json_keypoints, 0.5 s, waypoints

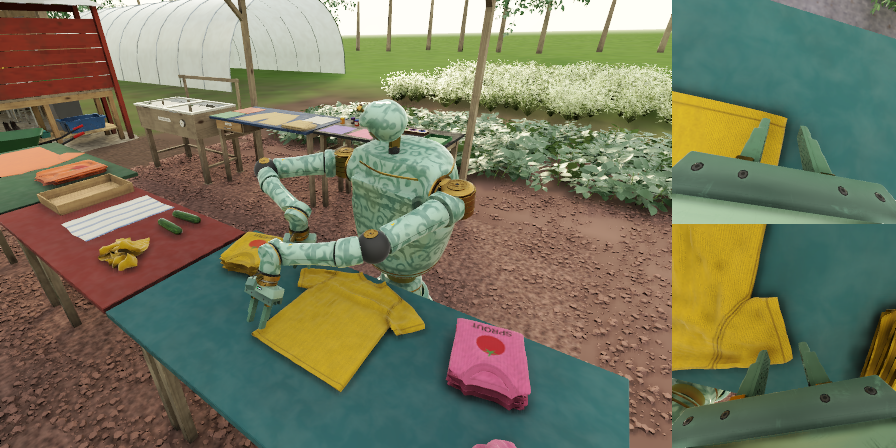R 396 -153 50, 0 0 -100, 70 -72 0, 41. L 663 -20 44, 45 8 -89, 21 -98 1, 39. Base. Camera 993 723 786, -58 -66 -48, -75 67 -2
{"right": {"points": [396.5, -152.3, 170.1, 375.0, -130.7, 50.0, 417.6, -174.7, 50.1]}, "left": {"points": [609.7, -30.1, 150.7, 669.3, -49.4, 44.2, 657.0, 8.7, 43.3]}, "base": [0.0, 0.0, 0.000]}

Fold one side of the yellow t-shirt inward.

{"right": {"points": [395.7, -153.0, 143.6, 374.3, -131.3, 23.6, 416.8, -175.3, 23.6]}, "left": {"points": [612.1, -28.3, 125.7, 671.1, -48.4, 18.9, 658.9, 9.7, 17.8]}, "base": [0.0, 0.0, -0.001]}
